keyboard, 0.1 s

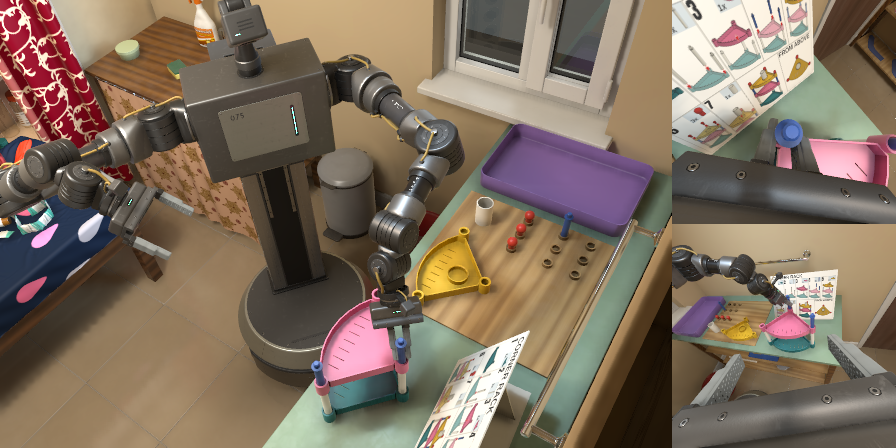R -423 915 818, 82 53 -20, -24 0 -97, 110. L 26 1216 679, 7 80 -59, -99 0 -11, 18. Base. Camera 1444, -7 75 66, 100 10 0

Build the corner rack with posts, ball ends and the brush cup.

L> f3 w1 x18
